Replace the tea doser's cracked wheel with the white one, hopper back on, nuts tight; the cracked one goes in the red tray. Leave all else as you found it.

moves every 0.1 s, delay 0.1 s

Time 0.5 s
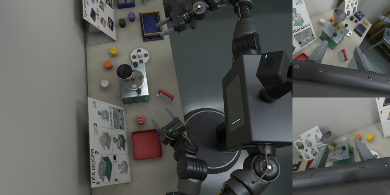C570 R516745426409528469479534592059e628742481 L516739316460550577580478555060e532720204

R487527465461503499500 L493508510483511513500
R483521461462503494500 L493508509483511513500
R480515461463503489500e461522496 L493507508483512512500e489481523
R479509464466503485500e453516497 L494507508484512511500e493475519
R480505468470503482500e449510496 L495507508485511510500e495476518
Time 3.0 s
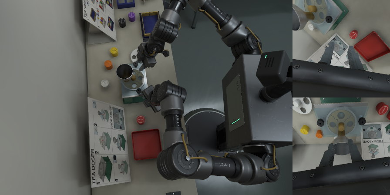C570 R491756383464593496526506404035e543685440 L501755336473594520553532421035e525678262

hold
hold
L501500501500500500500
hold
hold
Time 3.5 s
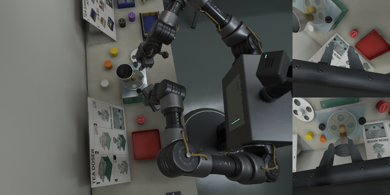C570 R492755383468595498519505402035e542682437 L501755337473594519551531419035e526677264

B501500498
B505500486
L500500500 B512500468
R499501503 B517499456
L498501504 B516499456
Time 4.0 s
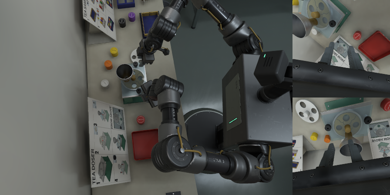C570 R493755391467594501513505401035e545682441 L499755344474594521545531417035e520677269

L499501503 B512500468
hold
R503496494 L503498494
L502498494
hold
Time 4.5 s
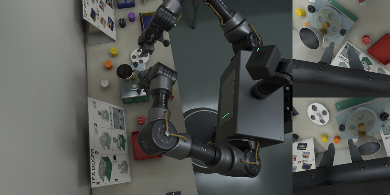C570 R494755402468595503506505400035e551682449 L497755355476594523539531413035e511677280

hold
hold
hold
hold
R501499498
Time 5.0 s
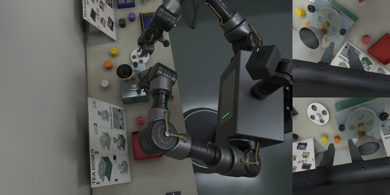C570 R493755402468595503506505400035e551682448 L496756355476594523539531413035e511677280

hold
hold
R496508501498502497500e497500497 L497507504498500498500
R491518501495506493500e491503492 L493518507495500495500
R485527501494509489500e484511488 L488531511493500492500
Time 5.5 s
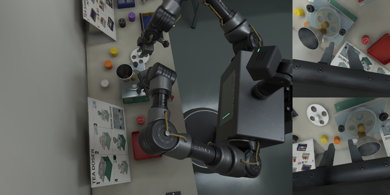C570 R493757402470595502504503400035e551682448 L496757356478595521540528413035e511678280

R482533502493511487500e479519486 L484539515491500490500
R482538502493511486500 L485544515491501490500
R485542502494511487500 L489545511493501493500
R491542501496509490500 L495541505495500496500
R496537499498505495500 L499531501497500498500
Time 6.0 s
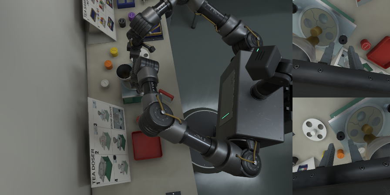C570 R484777403493600494484493401035e540692441 L489778362493600507542509410035e510691298

R500529498499502498500 L501523499
R501523499 L501519499
R501515500 L500513499
L500506500
R500501500 L500501500
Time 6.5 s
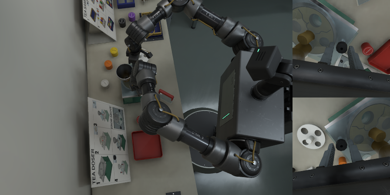C570 R484789403496600493481492402035e536702439 L489789362494600505542507409035e509700302

hold
hold
L501499499
R501499499500500500479 L501499499500499500479
hold
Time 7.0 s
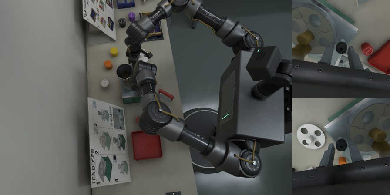C570 R484789403496600493481492402034e536702440 L489789362494600505542507410035e509700302

hold
hold
R500499499500496500500 L500500500501496500500
R500499499501478502500e500492497 L500500500502478499500
R500499499501458503500 L500500500503459497500
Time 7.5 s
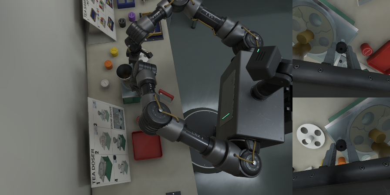C570 R484789403496600493486493401026e536702439 L489789362494600505547507412026e509700302

R500499499502447504500 L500500500504448497500e497506497
R500499499502444504500 L500499500504446497500
R500499500502444504500e501487494 L500499500504446498500e499500498
R500499500502444504500 L500499500504446498500e500497499
R500499500503444504500e501491496 L500500500504445498500
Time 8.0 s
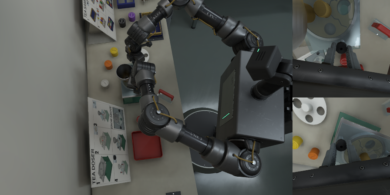C570 R484789403497600492572497431026e536696437 L489789362495600505599506484026e508703301

R500499500503445504500 L500500500503446497500e500499500
R500499500503445505500e500499500 L500500500503445497500
R500499500502444505500 L500499500503446497500e500499499
R500499500502444505500e501501503 L500499500503446497500e501498499
R500499500502444506500 L500499500504446497500e500498499
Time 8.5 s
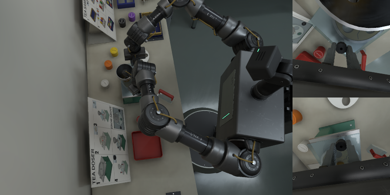C570 R484789403498600493597503523026e536694435 L490789362494600505569500573026e508703301

R500499500501445506500e502503505 L500500500504445497500e499499499
R500499500501445506500 L500500500504445496500
R500499500501444506500e502503506 L500500500504445496500e498502497
R500499499501444505500 L500499500505446497500e498501497
R500499499501444505500e502502504 L500500500505446497500e498499495
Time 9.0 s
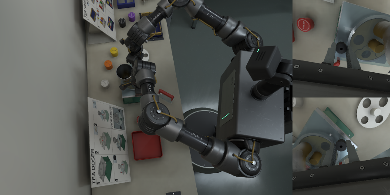C570 R484789403497600494534506594026e536694435 L490789362495600504478495598026e508703302

R500499499501445505500 L500500500505446497500e498499495
R500499499501444504500e502502505 L500500500505445498500
R500499499501444504500 L500499500504445498500e498500496
R500499499501445504500e501502502 L500499500504446498500e498499497
R500499499502445504500 L500499500504446498500e500497498
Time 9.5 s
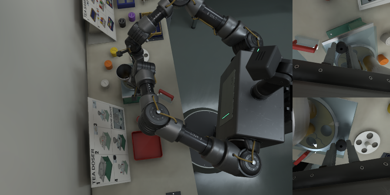C570 R484789403496600493440503580026e536694436 L489789362495600505407494537026e508703301

R500499499502444504500e500501501 L500500500504445498500e500499498
R500500499502444504500 L500500500504446497500e499500498
R500500499502444505500e500502502 L500500499503446497500e500500499
R500500499503444505500 L500499499503445497500
R500500499502445505500 L500499500503445497500e498507498
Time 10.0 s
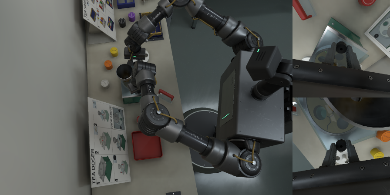C570 R484789403497600493400497494026e536693435 L489789362494600505417498445026e508702301

R500499499502447505500 L500500500504449496500
R500499499501466504500 L500500500503468497500e498504497
R500499499500486503500 L500500500502487498500
hold
hold
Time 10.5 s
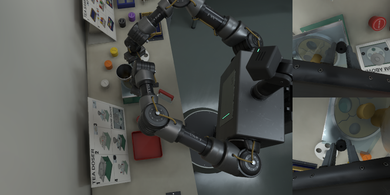C570 R484789403497600494422494438026e536690433 L489788362494600505461502408025e508705301

R500499499499501502510 L500500500501500500510
R500499499499501502509
hold
hold
R500500500499504500500 L501500500501504500500
R500500500499523499500 L501500500499523501500
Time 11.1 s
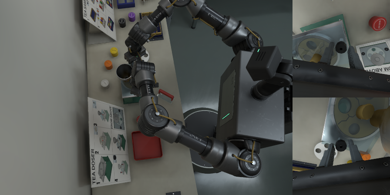C570 R484788402496600493421493439035e537690434 L489789362494600505461503408035e507705301

R500501500498545497500 L500499500498545502500
R500500500497557496500 L500499500497557503500e505484503
R500500501498559496500 L500500500497559503500
R500500500498559496500 L501500500497559504500
R500500500498559496500 L500500499497558504500
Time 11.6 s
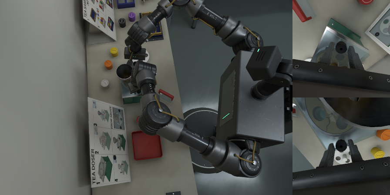C570 R484789403496600493401497517035e536695437 L489789362495600506406497467035e509700301

R500500499498559496500 L500500499497558503500e508483505
R500500500498558496500 L500499500497558503500
R501500500498558496500 L500499500497559503500
R501500500498558496500 L501499500497558504500e504492503
R500500500498558496500e500502501 L500500500497558504500e501498501
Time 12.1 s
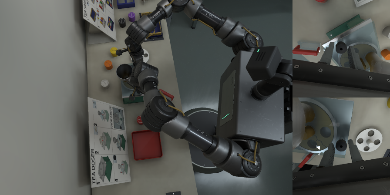C570 R484789403496600493475506597035e536703440 L489788362495600506431492572035e513691304

R500500500498558496500 L500500499497558503500e499501500
R500499499498558496500e500497499 L500500499497558503500e500501500
R500500499498559496500 L500500500497559504500e500500500
R500500500498558496500e500499499 L500500500497558504500e500500500
R500500500498558496500e500499500 L500499500497558503500e500500500
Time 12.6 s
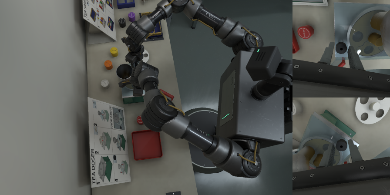C570 R484789402496600493564508577035e536703440 L489788362495600506518495598035e513692304

R500500500498559496500e500498499 L500500500497559503500e500500500
R500499499498558496500e500500500 L500500500497558503500e500500500
R501499499498558496500e500499500 L500500499497558504500e500500500
R501500500498559496500e500500501 L500500500497559504500e499502499
R500500500498559496500e500502501 L500500500497559503500e500500500
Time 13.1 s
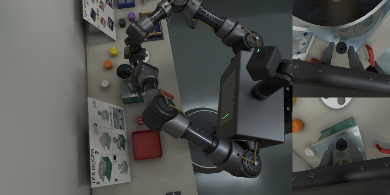C570 R484789402496600493599502484035e536702440 L489789362494600506594503534035e513692304

R500500500497559496500e500500501 L500500500497559503500e501499500
R500500500497558496500e500500501 L500500500497558503500e500501500
R500500500498555496500e500498500 L501500500497555503500e500501500
R500500500499536498500 L500499500498535502500
L500500499499515501500
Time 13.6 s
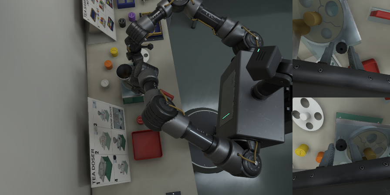C570 R484789403496600493540495408035e536702440 L489789362495600506579507440035e513692304

hold
L501500500
hold
R500499499500500500479 L500499500500499500478
hold
hold
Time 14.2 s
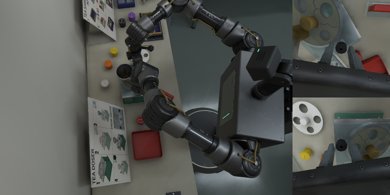C570 R484789403496600493535495406034e536702440 L489788362495600505576507435029e513691304

hold
hold
hold
R500500500500488500500 L500500500501488500500
R500500500501467502500 L500500500502467499500
R500500500502452503500e501489496 L500500500503452498500
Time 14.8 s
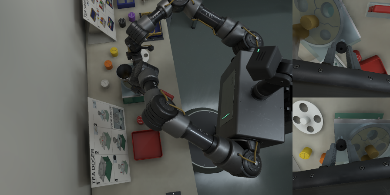C570 R484789403496600493546495411026e536702439 L489788362494600505583507445026e512693304

R500500500502446504500 L500500500504446497500
R500500500503444504500 L500500500504444497500
R500500500503445505500e501487495 L500500500504445497500
R500500500502445505500 L500500500504445497500
R500499500502445505500 L500500500504445497500
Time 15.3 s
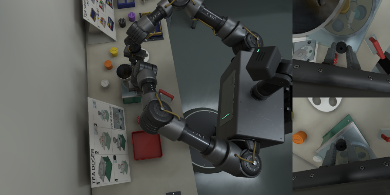C570 R484789403497600492599502487026e536696436 L489788362494600505593503537026e509700301

R500499500503445505500e501494499 L500500500503445496500e498508499
R500499500502444506500 L500500500503444496500
R500499500502444506500e502499503 L500500500504444497500e499501499
R500499500501445506500 L499500500504444497500e499500497
R500499500501445506500e503501505 L499500500504445496500e499499497
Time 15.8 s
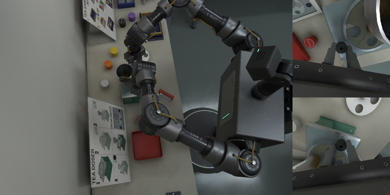C570 R484789403498600494572505569026e536694435 L490788362494600505529497596026e508703302

R499499500501445505500 L499500500505445497500e498500496
R499499500501445505500e502502505 L499500500505445497500e497500495
R499499499501444505500e502503506 L499500500505444497500e498500495
R499499499501445504500e502503505 L499500500504445498500e498500495
R500499499501445504500 L500500500504445498500e498501496
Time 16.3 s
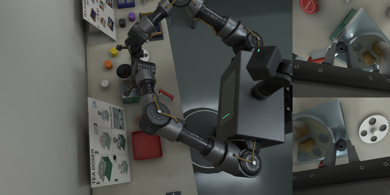C570 R484789403496600494482505598026e536694436 L490788362495600505436493577026e508702302

R500499499502445504500e501499501 L500500500504444498500e499499496
R500499499502445504500e500501501 L500500500504445498500e499501497
R500499499502445504500e500501501 L500500499504445497500e499500498
R500499499502445504500e500499500 L500500499504445497500e499500498
R500500499502444505500e500500500 L500500499503445497500e500500499
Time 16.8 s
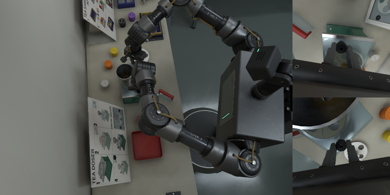C570 R484788403497600493408500539026e537694436 L489788362495600505401495489026e508702301

R500500499502444505500 L500500499503444497500e500501501
R500500499502445505500 L500500499503445497500e499503499
R500500499502445506500 L500500500504445496500
R500500499502456505500 L500500500504457497500
R500499499500477503500 L500500500503477498500
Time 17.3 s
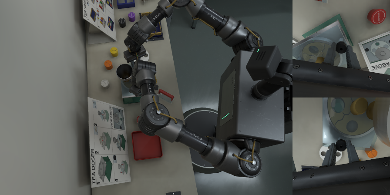C570 R484788403498600493417494445026e536691433 L489788362494600505455501411025e508704301

hold
hold
hold
R500500499499500502510 L500500500501500499510
R500500499499500502509
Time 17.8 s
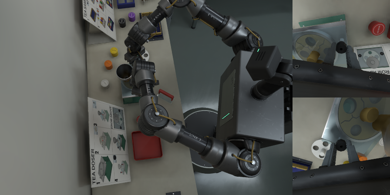C570 R484788403497600494430494429026e536689432 L489788362494600504474503404025e507706301

hold
hold
hold
R500499500
R500499500500513499500 L501499500500513501500e501493499
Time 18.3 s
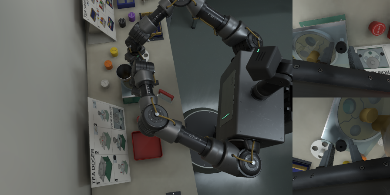C570 R484789402496600493430492429035e537689434 L489788362495600505474504403035e507706301

R500499500499535497500 L501499500499535502500
R500500500498551496500 L500499499497552503500
R501501500497558496500 L500500500497557503500
R500501500498559496500 L500500500497558503500e505485503
R500500500498558496500 L500500500497558503500
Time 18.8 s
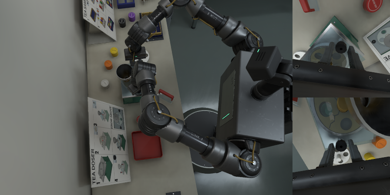C570 R484788402496600493400496495035e537693436 L489788362495600506416499445035e508701301

R500499500498558496500 L500499499497559504500
R501500500498558496500 L500500499497559504500e507485505
R500500500498558496500 L500500500497558503500
R500500500498559496500 L500499500497559503500
R500500500498559496500 L501499500497559503500e504493503
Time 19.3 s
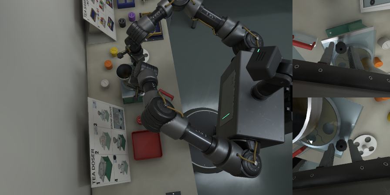C570 R484788403496600493445504583035e536700439 L489788362495600506411493546035e512693303

R500500500498558496500e500503501 L500500500497558504500e502497502
R500500499498558496500e500499500 L500500500497557504500e500500500
R500500499498558496500e500497499 L500500499497558503500e500500500
R501500499498559496500 L500500499497559503500e500500499
R500500500498558496500e500501500 L500500500497559503500e500500500
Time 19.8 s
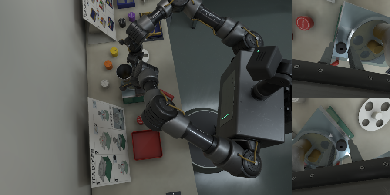C570 R484788403496600493544508589035e536702440 L489788362495600506495494600035e513691304

R500500500498559496500e500499500 L500499500497559504500e499501499
R500499500498558496500e500498499 L500500500497558504500e500500500
R501500499498558496500e500499500 L501500499497558503500e501499501
R500500499498558496500e500499500 L501500500497558503500e500500500
R500500500498559496500e500499500 L500499500497558503500e499501499
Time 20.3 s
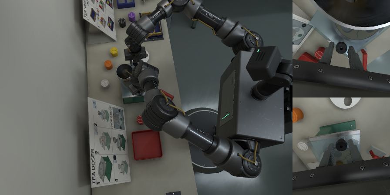C570 R484788403496600493600504506035e536702440 L489788362495600505584501554035e513691304

R500500500498559496500 L500500500497558503500e499501499
R500499500497559496500e501500501 L500500500497559503500e500499500
R500500500497559496500 L500500500497559504500e500500500
R501500500498545497500e500498499 L500500500498546503500
R501500500499523498500 L500500500499524501500
